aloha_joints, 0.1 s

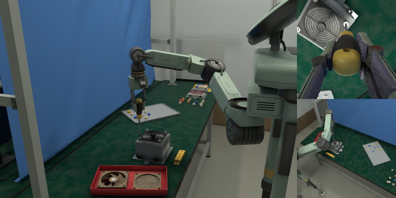R joints 67 114 -77 91 -65 102 -98, 705 -139 269, 0 0 -100, 79 61 0, 30. Torso joints 605. Base. Camera 240 1002 712, 32 -89 -31, -94 -34 -2
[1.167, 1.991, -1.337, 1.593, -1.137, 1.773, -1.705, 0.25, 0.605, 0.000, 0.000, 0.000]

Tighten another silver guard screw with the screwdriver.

[1.178, 2.029, -1.376, 1.595, -1.103, 1.733, -1.226, 0.17, 0.605, 0.000, 0.000, 0.000]
